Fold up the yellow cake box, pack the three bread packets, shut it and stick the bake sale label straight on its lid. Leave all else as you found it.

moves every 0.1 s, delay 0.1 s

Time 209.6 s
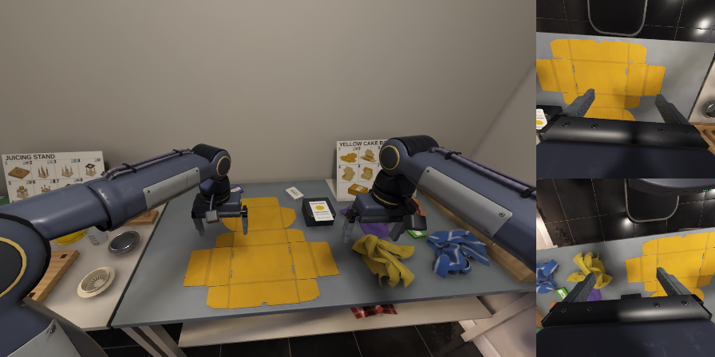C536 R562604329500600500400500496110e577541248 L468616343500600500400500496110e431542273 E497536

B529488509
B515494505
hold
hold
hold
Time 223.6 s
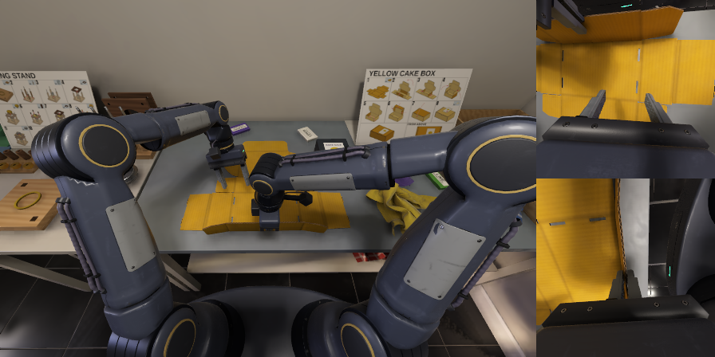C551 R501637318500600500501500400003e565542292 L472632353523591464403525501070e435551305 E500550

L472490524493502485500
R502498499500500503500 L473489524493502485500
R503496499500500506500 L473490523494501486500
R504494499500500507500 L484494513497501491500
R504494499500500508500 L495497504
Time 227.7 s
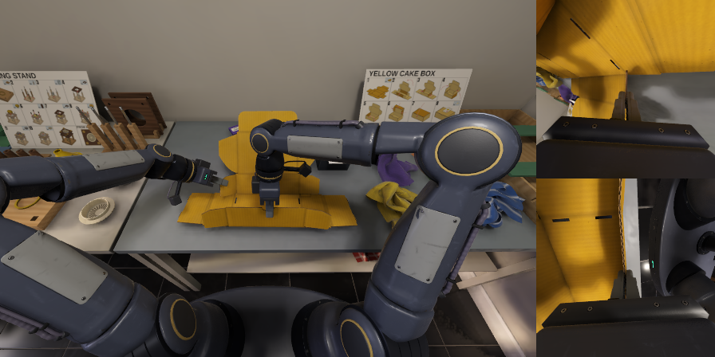C551 R501626324500594466499466406003e565550304 L464635356562571533427537557003e409546277 E500550

R500485513488498501500 L499504491516509500500
R499491508493498500500 L500504493510507501500
R499498501499499500500
R499507493508499500500
R500515487515498500500
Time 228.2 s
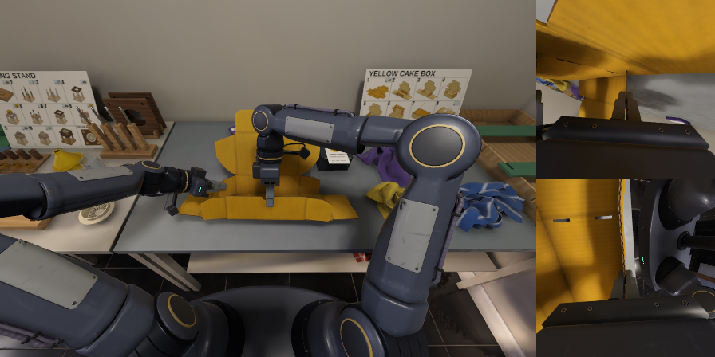C551 R501623327500590456499456410003e564553309 L463635354566564539432529567003e405547274 E500550

R500519485519498500500
R500521485520498499500
R500521487519498499500 L502503498500502502500
R500520489518498499530
R500516492514498499500
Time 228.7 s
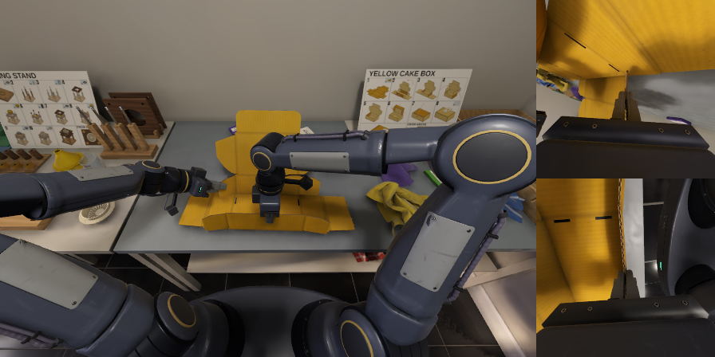C551 R501633320500599488499488401003e566545297 L463635354566564539432529568002e405547275 E500550

R500511494509498499500
R500506497505498500500
R501498498502498500540
R502477500500499499540
R503458502499499500534
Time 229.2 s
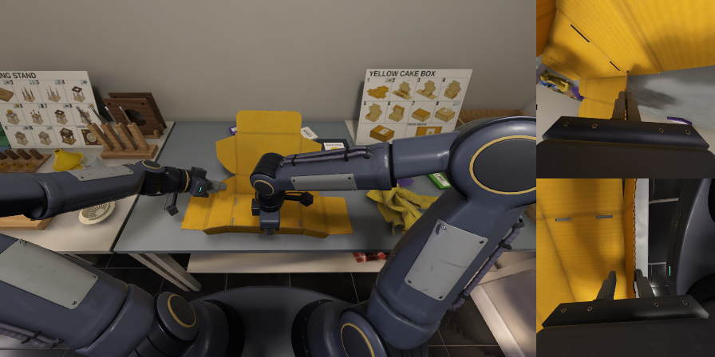C551 R501636318500600501500501400041e566542292 L463635354566564538433529568002e405547275 E500550

R508454510499500506500
R516462519498501512500
R521470527497501516500
R524473532496501519500
R525475533497502520500
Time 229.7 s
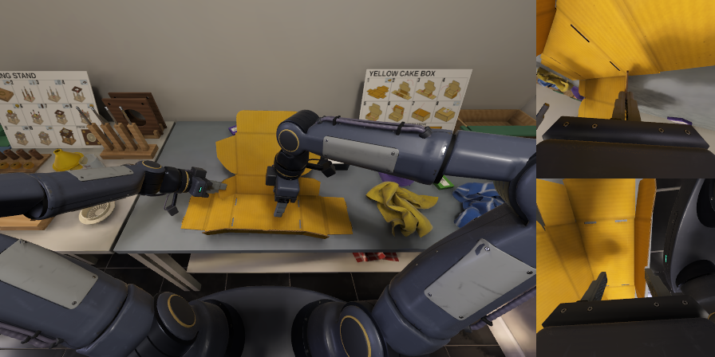C551 R507616328482598497500497400068e575540281 L463635354566564538433529568002e405547275 E500550

R526475534497502520500
R525475533497501519500
R524475534497501519500
R525474534497502519500
R525474534497502520500
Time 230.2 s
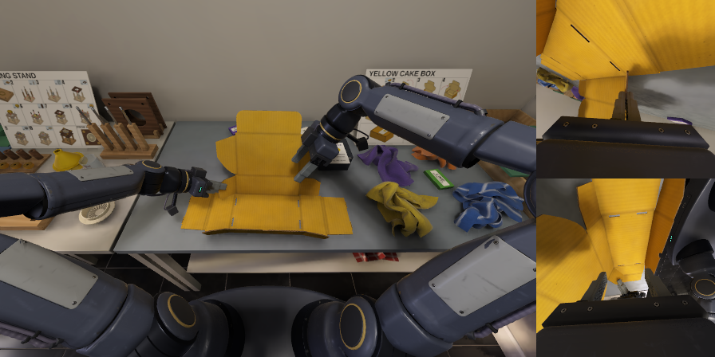C551 R520603346448585492499491400068e584543280 L463635354566564538433529568002e405547275 E500550

R524474533497502520500e518519522
R524475534497502519500
R521483537497501516500
R515493541498501512500
R507507545499500507500
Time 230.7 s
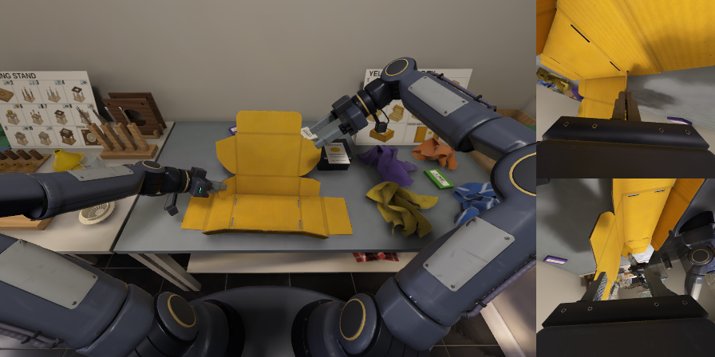C551 R532591365424564490501486401068e592553292 L463635354566564538433529568002e405547274 E500550

R500517545499500502500
R489521526494500500500
R479519504490501500500
R475517492488501500500
R475517490488500499500
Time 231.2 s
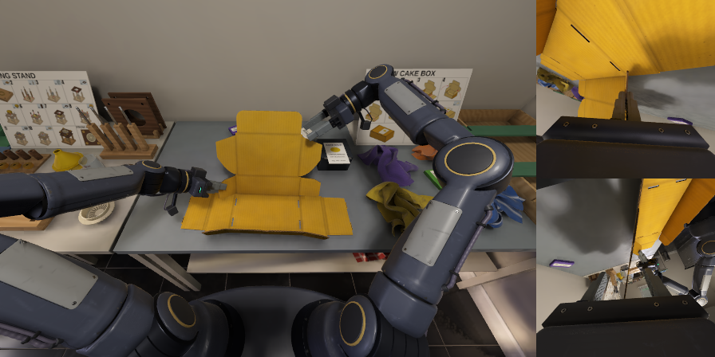C551 R528600378421559484501476403068e589566310 L463635354566565538433529568002e405547274 E500550

R475517491487500499500
R477516491488500500500
R486510494492500500500
R495504497
hold
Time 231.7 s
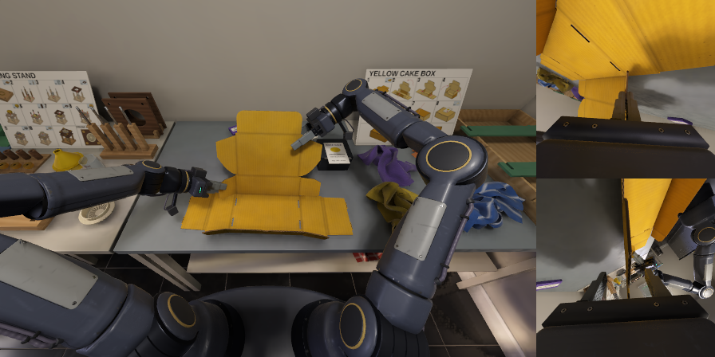C551 R518607375422556473501458409068e585569315 L463635354566564538433529568002e405547274 E500550

R501499499501500500460
R500499499500500500460
R500499499500500500460
R500500499500500500460
R501499499500500500460
R501499499500500500466
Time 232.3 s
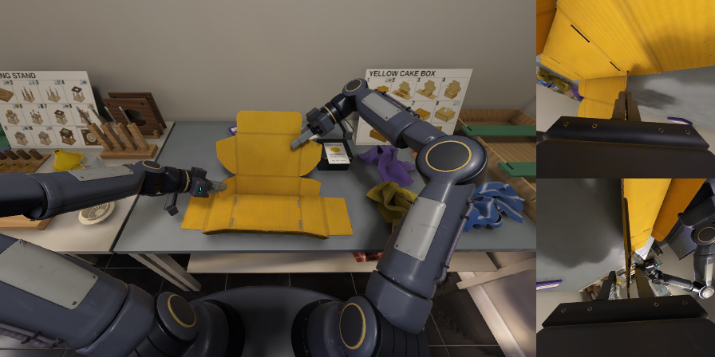C551 R518607375422556473501458409028e585569315 L463635354566564538433529568002e405547274 E500550

hold
hold
hold
hold
hold
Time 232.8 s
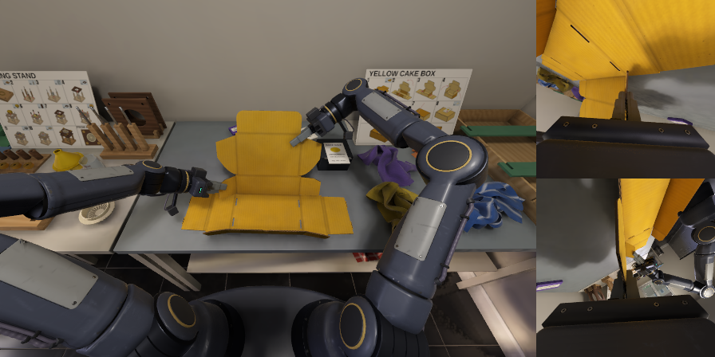C551 R518607375422557474500457410003e585569315 L463635354566564538433529568002e405547274 E500550

R500500499501499501500
hold
hold
L501502499500501502531
hold
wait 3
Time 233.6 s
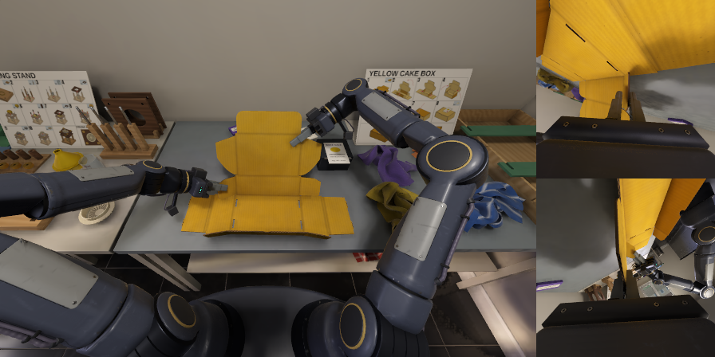C551 R518607375422556473500458409003e585569315 L464636354566565538433529568019e405547275 E500550

hold
L495494496
L486485491
R500498498504500501500 L478478487
R500496495511500501500 L477477486
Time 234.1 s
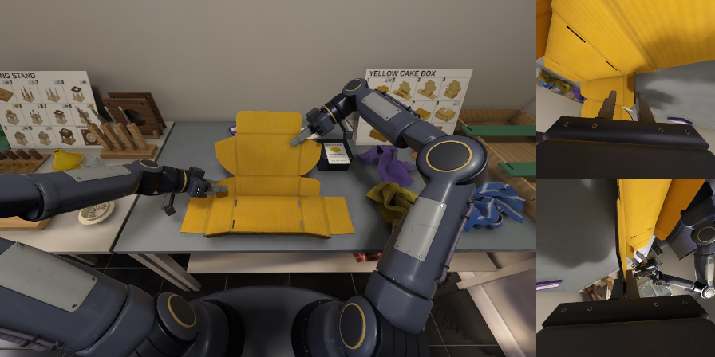C551 R518607374422556473500458409003e585569314 L461633352566566537433528569033e407545271 E500550

R501494493516500500500 L482483492498497498467
R501494492518500500500 L490493503493492495500
R500495494518500500500 L496501512489488493500
R500496494519500500500 L498503515488487492500
R501497493519500500500 L498503513489487493500
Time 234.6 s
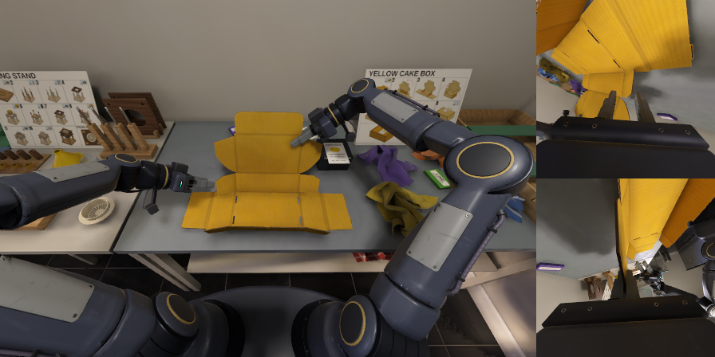C551 R518604372422561488500481402003e589561305 L453627351566565538428538559032e410542266 E500550

R501498491519500500500 L498503513489487493500
R500499492519499500500 L499503514489486492500
R500499492519499500500 L498503515488486492500
R500499494514500501500 L498503514488487492500
R500499496508500501500 L498502514489487493500
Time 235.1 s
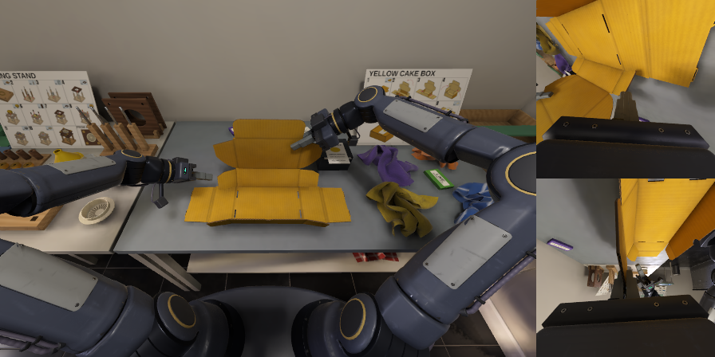C551 R518603368422562507501513401003e593554292 L452629359565564540424558531000e407545272 E500550

L498503513489487493500
L498503513489487493500
L500503513489487492500
L501502514489486492500
L503502513489487492500
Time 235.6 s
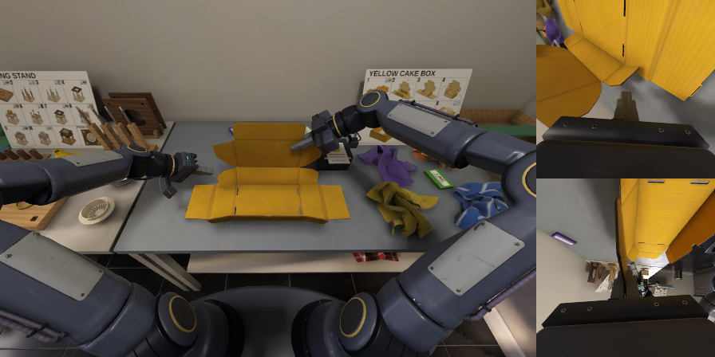C551 R518603367422561511501519402003e594553289 L451631366564564542430571499000e407548278 E500550

L503502513489487493500
L503503514488487493500
L503503514488487493500
L508507509492490494500
L518516503496495497500
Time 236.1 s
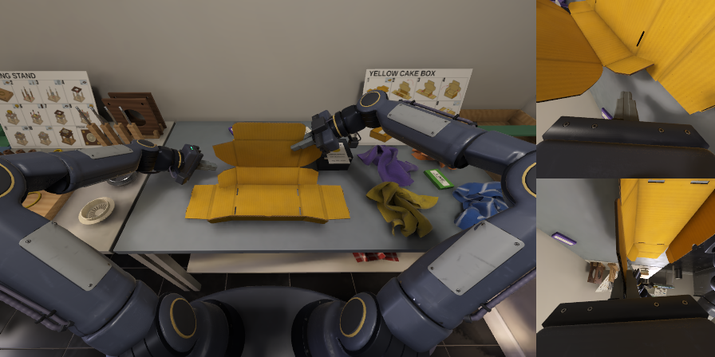C551 R518603367422561511501519402003e594553289 L453632374563565543444576468000e408549285 E500550

L519517495500501500500
L511508487503507503500
L502499482504510504500
L499496481504511504500
L502497481504512504500
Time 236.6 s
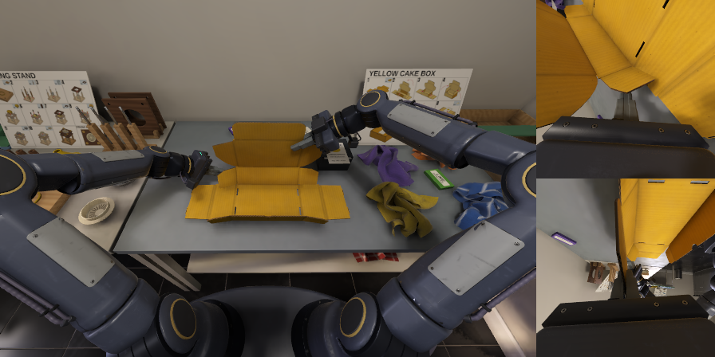C551 R518603367422561511501519402003e594553289 L459637371564565541442576470000e408551287 E500550

L506497483504513504500
L508497484504513504500
L509497484504513504500
L510497485505512505500
L513498488504512506500
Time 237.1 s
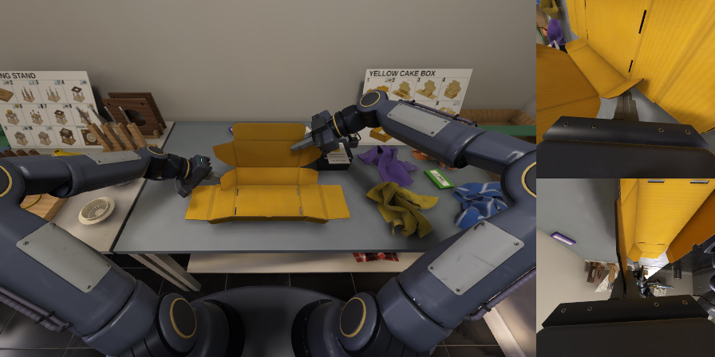C551 R518603367421561511501519402003e594553290 L461636363567567531432573489000e408549284 E500550

R501500500501501500500 L512498492503509506500
hold
hold
R500500500
hold
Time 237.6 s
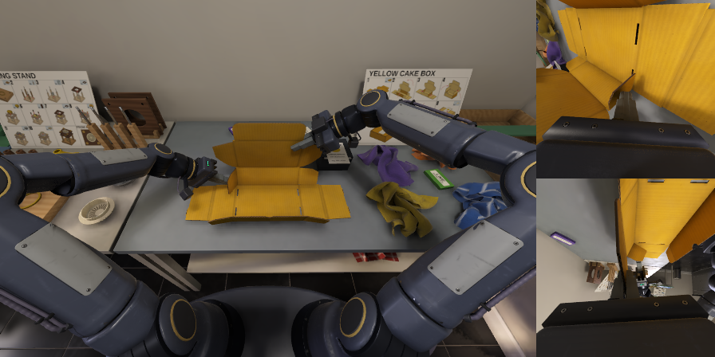C551 R518603367421561510501519402003e594554290 L465636359565571526426568501000e410548283 E500550

L504499497501503502500
L510498494503507505500
L518498493505509509500
L526499495508508512500
L530500500509505513500
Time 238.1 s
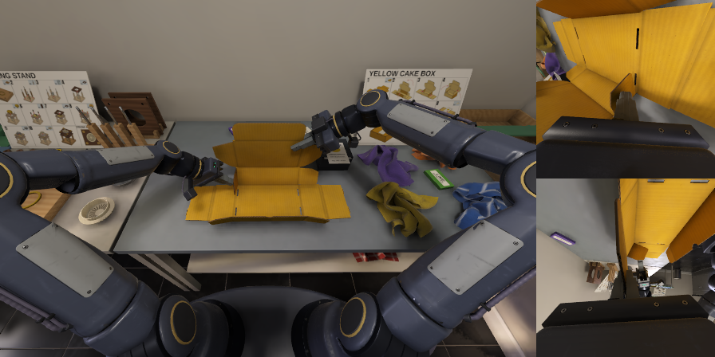C551 R518603367422561510501518402003e594553290 L471635358561575524421560511000e412546283 E500550

L528501506509500513500
L524501511509497512500
L520501514508496510500
L510494504504497505500
L494482484496499497500
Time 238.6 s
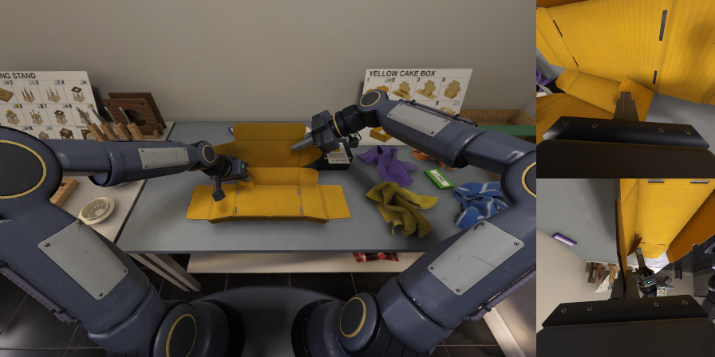C551 R518603367422561511500519402003e594553290 L483636362544582536410540518000e424542286 E500550

L483473467490501492500
L480472460488502490500
R499499499 L486478456488503490500
L493486451487503489500
L499494447486503489500
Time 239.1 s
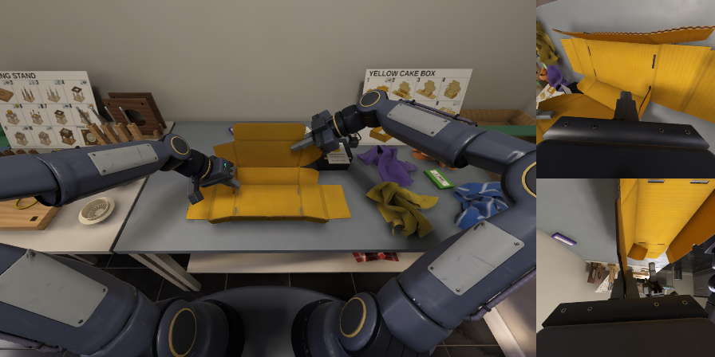C551 R518603367422561511501519402003e594553290 L476625344556580521417555511000e419539270 E500550

L501496446486503489500
L501500449488503490500
L499507455489502491500
L494519467492501494500
L489532482496501497500
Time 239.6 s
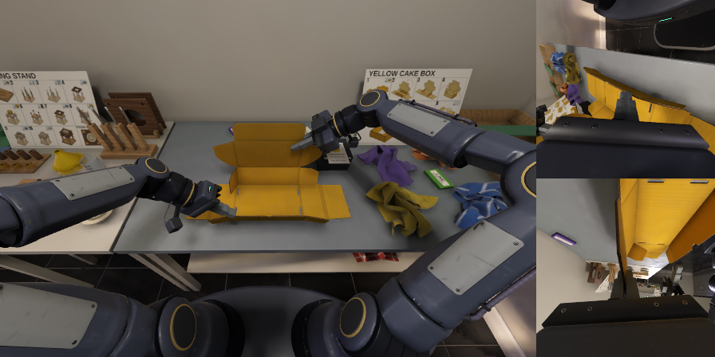C551 R518603367422561511501519402003e594553290 L476626319570572502428570500000e420537257 E500550

L479534492
L465527497
L463514506
L473506520
L485500531500500502500
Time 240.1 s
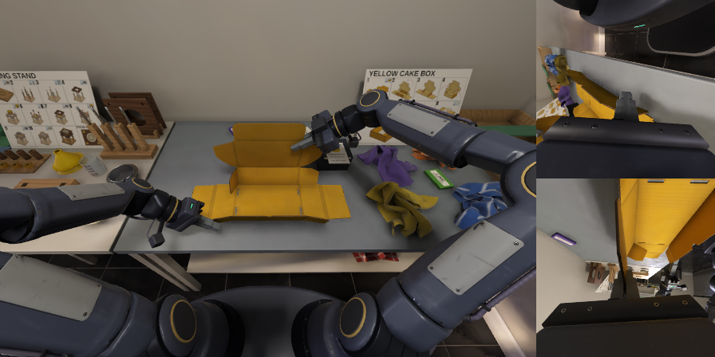C551 R518603367422561511501519402003e594553290 L462639319571570501430571499000e416539265 E500550

L491495536500500505500
L499491537500500507500
L509490536501500509500
L519491532501500510500
L526493524500499510500
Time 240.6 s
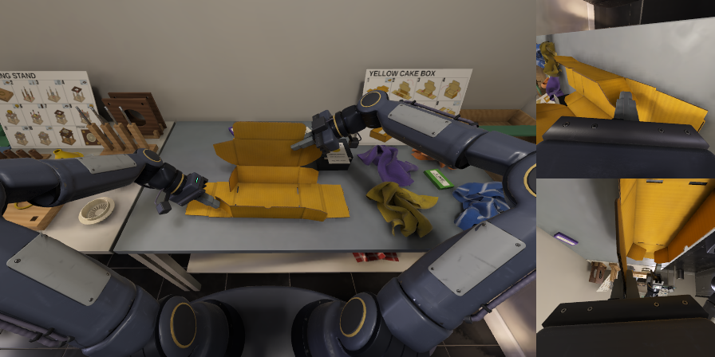C551 R518603368422561513499520402003e594553289 L461636337563578500422563500000e415542275 E500550

L530496515500499509500
L532498506501500508500
L531499498501500508500
L529501492501500508500
L523502488500500507500
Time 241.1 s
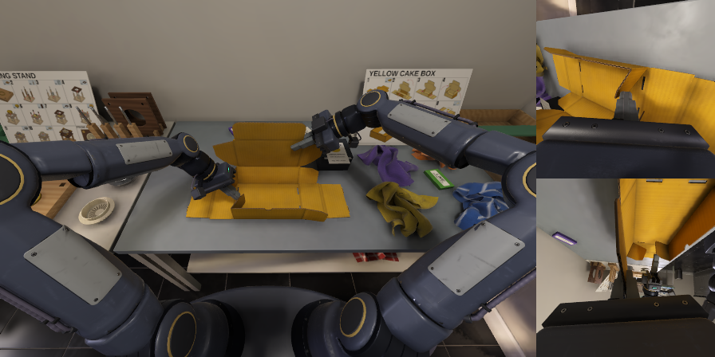C551 R518603367422561512501519402003e594553289 L477635342549587500413549500000e422541281 E500550

L519503484500500506500
L514503484500500505500
L509502487
L504501492500500502500
hold
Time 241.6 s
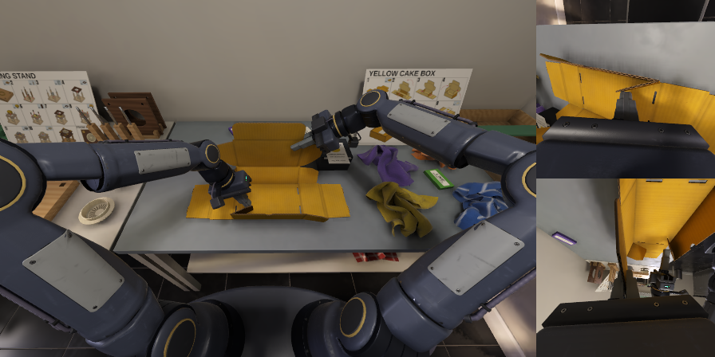C551 R518603367422561511501519402002e594553289 L485636336541591500409541500000e426539280 E500550

hold
hold
hold
hold
L489485513500496498500
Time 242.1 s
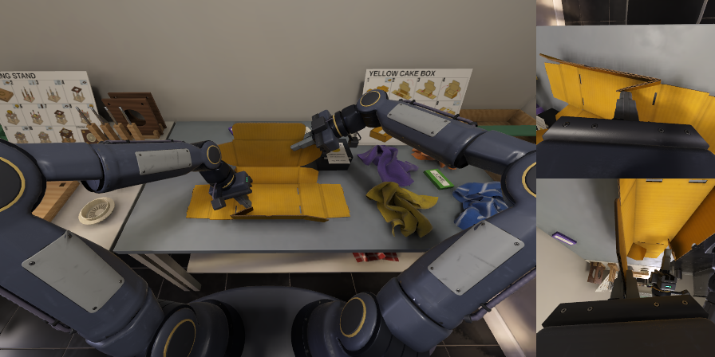C551 R518603367422561511501519402002e594553290 L485636335540592500408540500000e426539280 E500550

L478472525499493495500
L468469524499490493500
L464476512498489493500
L456483501498486492500
R501500499500500501500 L451490492498485491500
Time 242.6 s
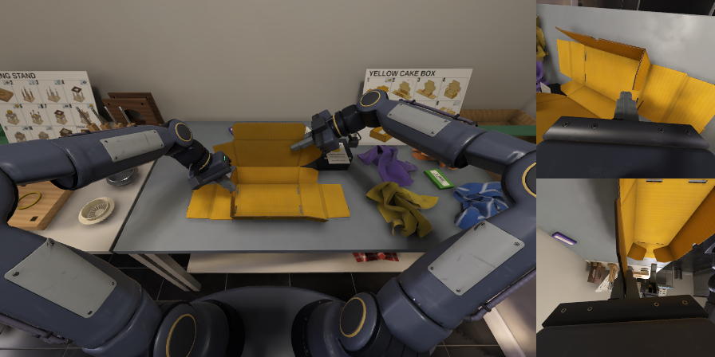C551 R518603367422561511501519402002e594553289 L471624344549587505414549485000e422539275 E500550

R506499499500500505500 L449493487498484490500
R512498499500500508500 L449495488498484490500
R516497499500500510500 L448500491498484491500
R516500499500500510500 L448506494498485491500
R517502500499500511500 L448510496498485491500
